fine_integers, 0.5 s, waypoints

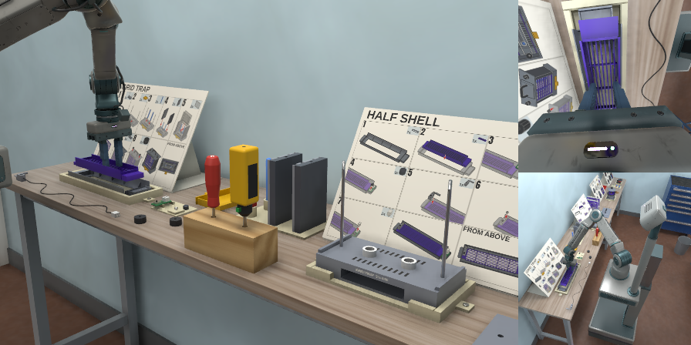R 490 7 78, 1 0 -100, -100 -3 -1, 30. Base. Camera -267 -1297 442, 69 67 -26, 70 -72 -1
49032,728,7830,-22538,21821,-43,3045,0,0,0

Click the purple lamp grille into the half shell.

48975,1939,6578,-22525,21788,-10,3404,0,0,-2
